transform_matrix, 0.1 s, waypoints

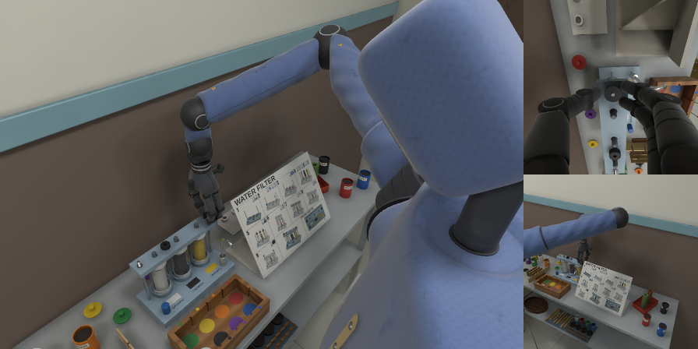R 657 -395 1063, 0 0 -100, -93 36 0, 30, tips 0 -27 177, 15 26 178, -15 26 178. Base. Camera 148 291 1822, 34 -74 -58, -91 -42 2
matrix: -0.358 -0.934 -0.002 0.657 -0.934 0.358 0.003 -0.395 -0.002 0.003 -1.000 1.063; gripper: 0.030; thumb: 0.000 -0.027 0.177; index: 0.015 0.026 0.178; middle: -0.015 0.026 0.178
base: 0.000 0.000 0.000

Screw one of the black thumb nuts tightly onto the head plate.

matrix: 0.395 -0.919 0.002 0.657 -0.919 -0.395 0.001 -0.393 0.000 -0.003 -1.000 1.062; middle: -0.015 0.025 0.179
